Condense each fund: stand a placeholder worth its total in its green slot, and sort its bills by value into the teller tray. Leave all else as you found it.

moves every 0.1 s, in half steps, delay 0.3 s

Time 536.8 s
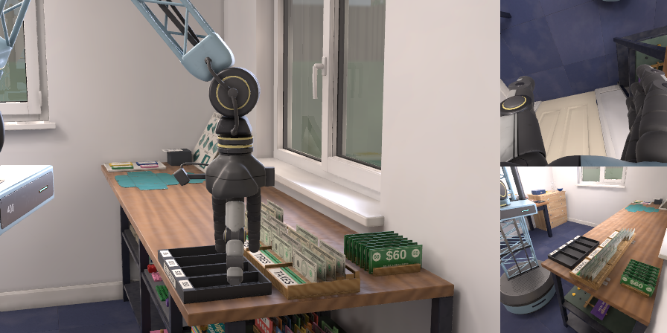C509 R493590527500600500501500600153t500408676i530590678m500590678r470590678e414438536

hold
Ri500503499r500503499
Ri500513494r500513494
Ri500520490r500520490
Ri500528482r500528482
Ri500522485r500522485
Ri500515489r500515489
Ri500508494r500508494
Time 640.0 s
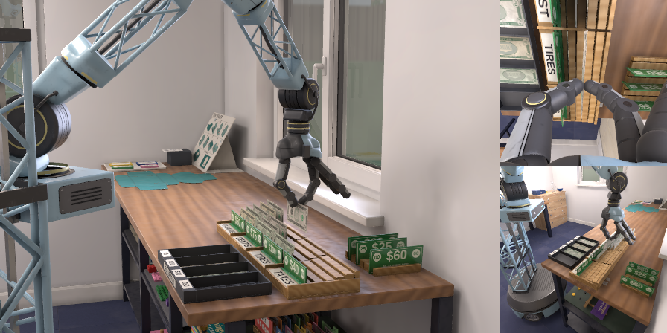C509 R531598686500600500596500528000t500488676i530625657m500510678r470625657e476455617

Re480488537
Re480490537
R500500500498498500500e480492537
Re480492537
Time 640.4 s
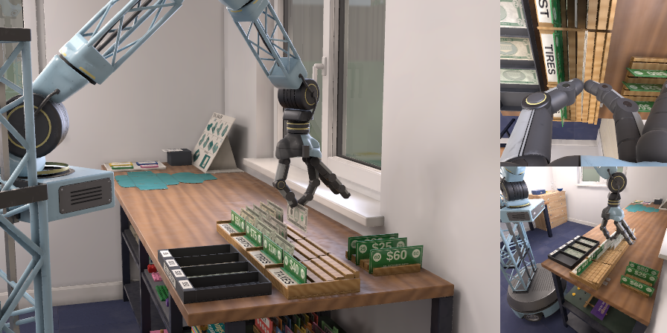C509 R531598686500600500596500527000t500488676i530625657m500510678r470625657e472452624

Re480494535
Re480494535
R498500500e480494535
Re480494535
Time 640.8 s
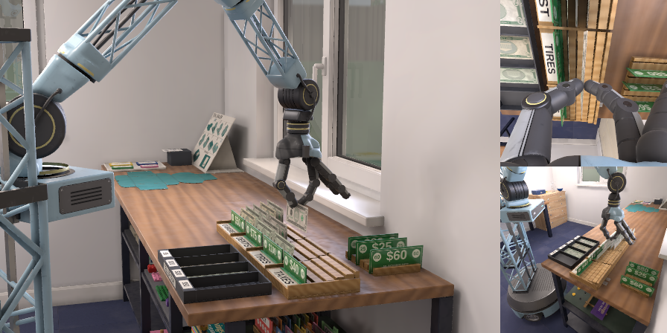C509 R531598686500600500596500528000t500488676i530625657m500510678r470625657e467450634

Re482496535
R495500493500494500500e483494521
R483502476502482498500e486486489
R468502457505468495500e488476452
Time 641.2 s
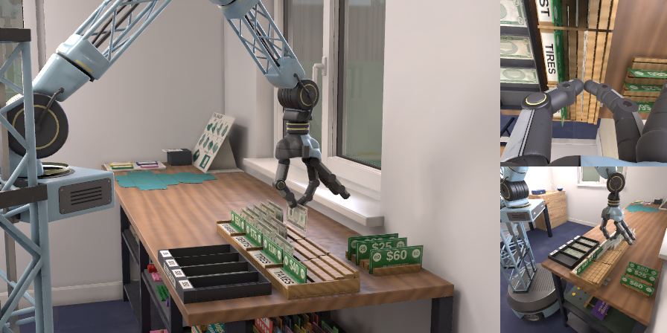C509 R531598686500600500596500528000t500488676i530625657m500510678r470625657e464449639

R454500439507454495500
R447498434509446496500
R449500434509446496500
R452500437509450498500
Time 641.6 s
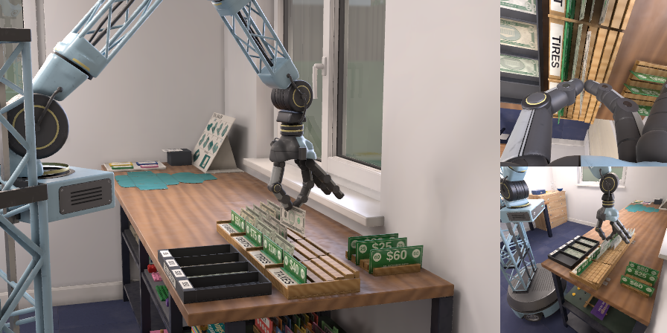C509 R527599679502600502590497544000t500488675i530625657m500510678r470625657e460446637

R456500440508452500500
R458500440508452500500e491486429
R457502442508454500500e489488436
R458502446508458502500
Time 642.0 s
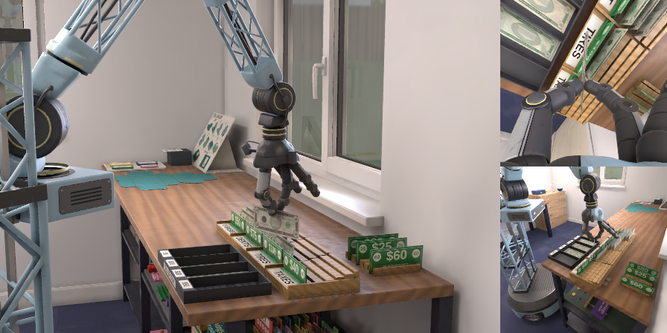C509 R515599666503600509566491575000t500488675i530625657m500510678r470625657e457439621

R462502449508460502500
R464500447508458502500
R462500447508456502500
R460502447507458504500
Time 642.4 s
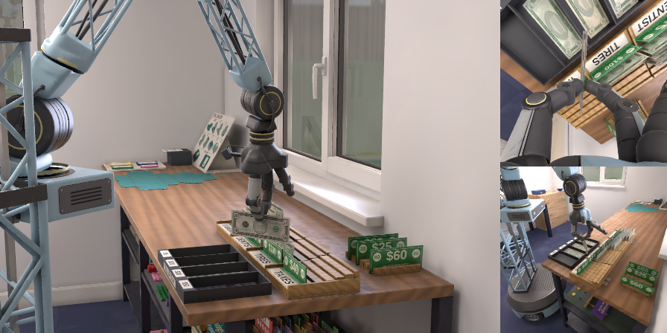C509 R506599654499599516537486592000t500488675i530625657m500510678r470625657e454437607

R459504442507454504500
R456506440507450506500
R455522443507452506500
R458550456507458506500
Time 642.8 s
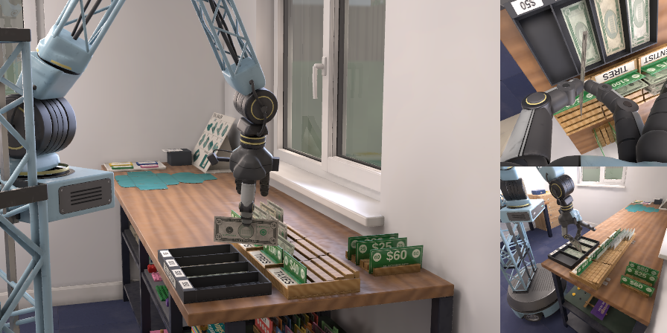C509 R496600641491598520502480598000t500488675i530625657m500510678r470625657e452437587

R470572479505470503500
R484584501503486503500
R490578516503498503500
R493564521507502504500
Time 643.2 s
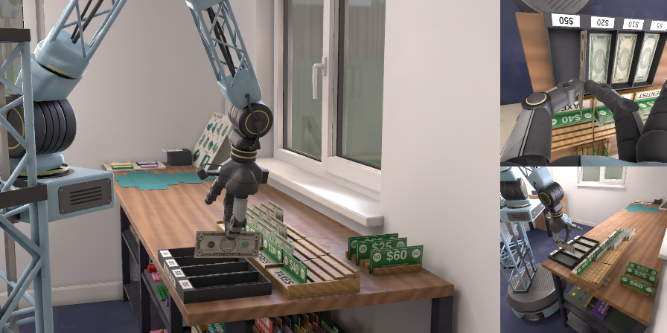C509 R487609632482596521473475593000t500488675i530625657m500510678r470625657e458444575

R498548512512502502500
R502538498514500503500
R506528483514500503500
R508520471514500503500
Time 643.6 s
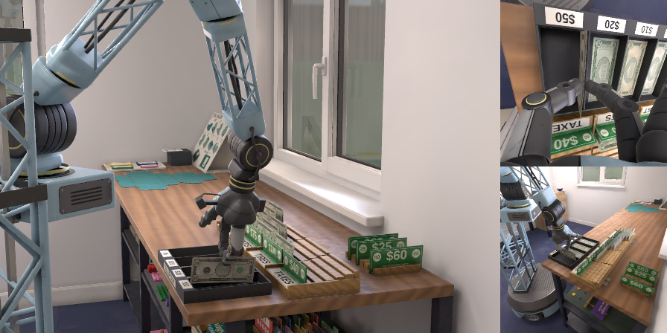C509 R485623636479595525473470591000t500488675i530625657m500510678r470625657e469454574

R508512473512500502500
R505506485
hold
hold
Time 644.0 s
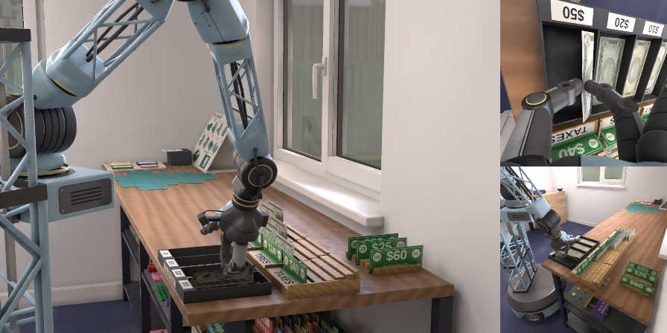C509 R486628632477591534473461588000t500488675i530625657m500510678r470625657e472465560

hold
hold
Rt500495501m500505501
R500494500t500491501m500508501
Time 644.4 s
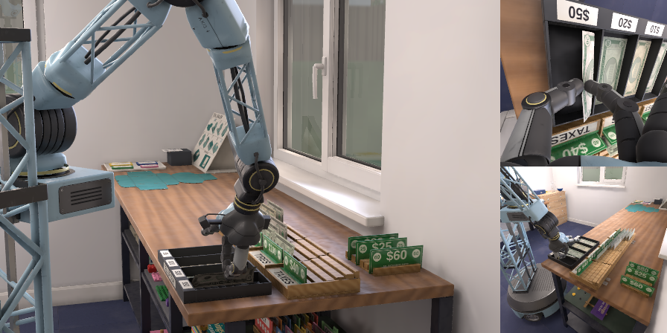C509 R487629631477591535473459587000t500488675i530625657m500510678r470625657e472467556

R504472491498502498500t500491500
R507446479497504495500t500496500m500504500
R510422480492510490500m500501500e430426504
R517412489485518483500m500499500e414412519
R522422505483526482500e424418539
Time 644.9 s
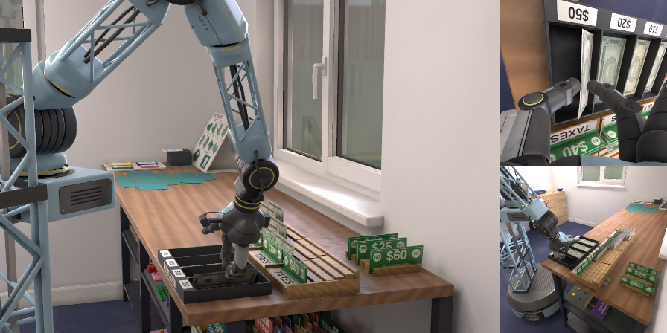C509 R487626630477591535473460588012t500482676i530625657m500516678r470625657e470465556

R521452527484532488500e462442564
R527478545485538495500e495460583
R528486551486540497500e505468591
R528488551486540497500e505474591
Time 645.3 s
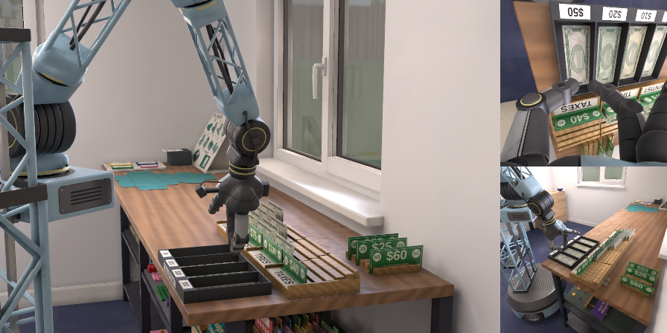C509 R491610628491596528481471594013t500481676i530625657m500517678r470625657e454448560

R528492553488540499500e512484588
R528500559489542502500e520494582
R528500559489542502500e521500576
R530502562487544503500e526510571
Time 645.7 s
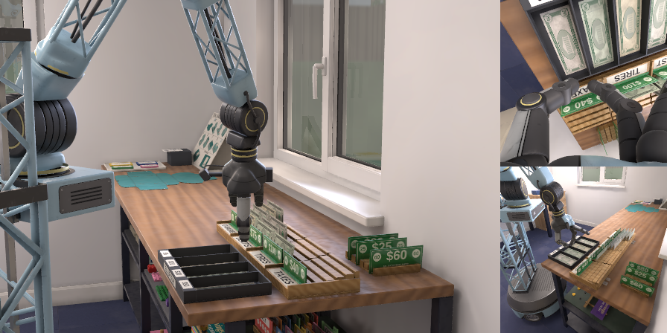C509 R497606637501598519508481598013t500481676i530625657m500517678r470625657e454441578

R535502567487550505500e536520563
R538502571486554507500e541528558
R541502578488558510500e545532567
R547502588487564512500e547538579
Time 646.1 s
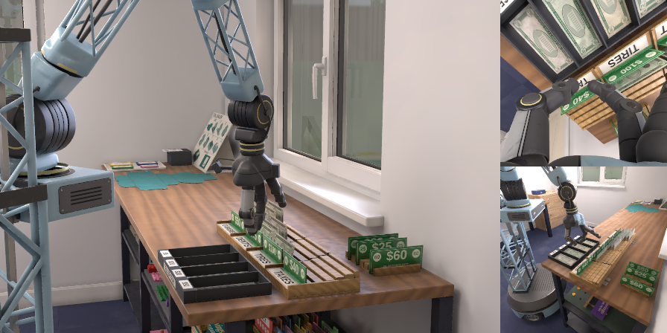C509 R504606649504599510539490592013t500481676i530625657m500517678r470625657e459441594

R552504595487570514500e550548584
R552514595488570516500
R546528583491562514500
R530548551496538509500
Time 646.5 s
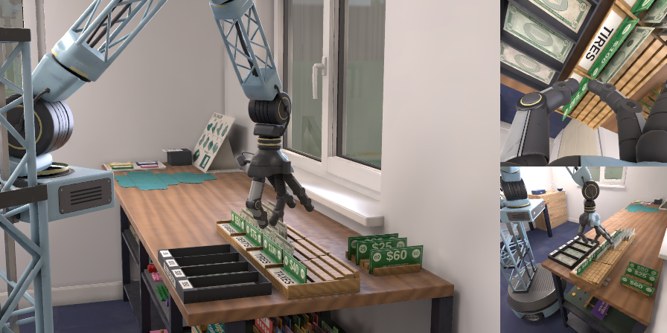C509 R513606666498600499574502567013t500481676i530625657m500517678r470625657e469448608

R516560522500516502500
R511552504
R512538502
R508530502e518522500
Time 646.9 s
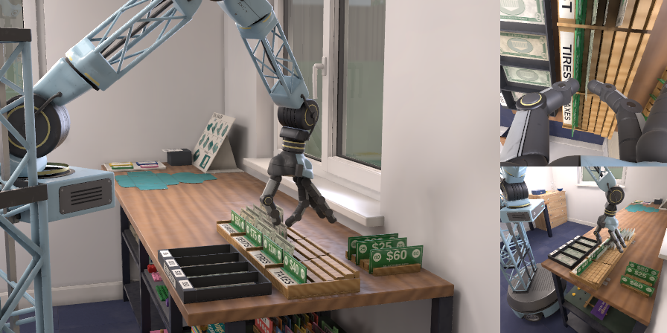C509 R523614683486599495595515528013t500481676i530625657m500517678r470625657e482464625

R504524501e515518499
R500514500e506510499
Re500502500
hold
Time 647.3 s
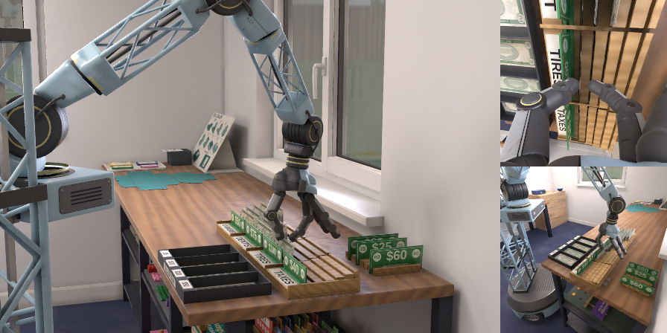C509 R525621683486599496595514527013t500481676i530625657m500517678r470625657e485468626

hold
Rt500506499m500495499
hold
Rt500506499
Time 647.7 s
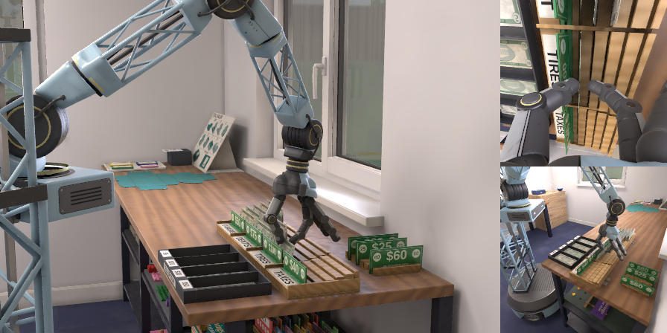C509 R525623683487599496595514528013t500481676i530625657m500517678r470625657e486469626

Rt500505499m500495499
Rt500504500
hold
hold
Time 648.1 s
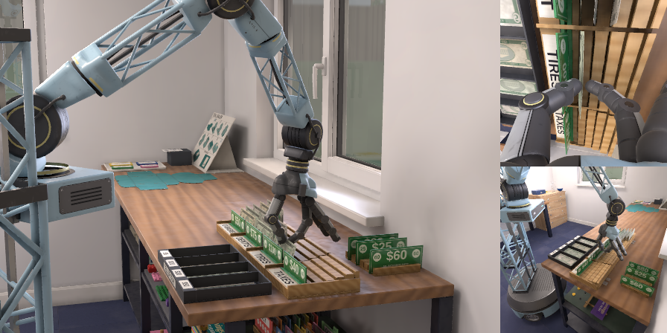C509 R525623683487599496595514528004t500486675i530625657m500512678r470625657e486469626

hold
R500500500
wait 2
R500474500
R502444500501500496500
R502414500504500489500
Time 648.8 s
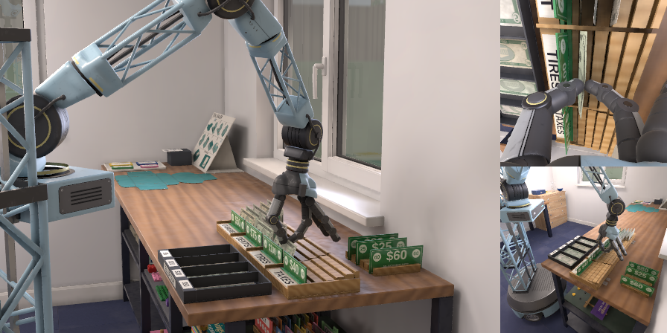C509 R525623683487599496595514528000t500488675i530625657m500511678r470625657e486469626

R502402502506500483500
R502412502505500485500
R500436502502500488500
R502468500501500494500
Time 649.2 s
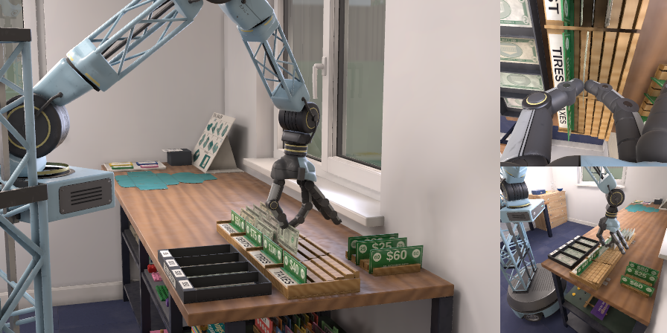C509 R526610683492600498596508528000t500488675i530625657m500511678r470625657e480461624

hold
hold
hold
hold
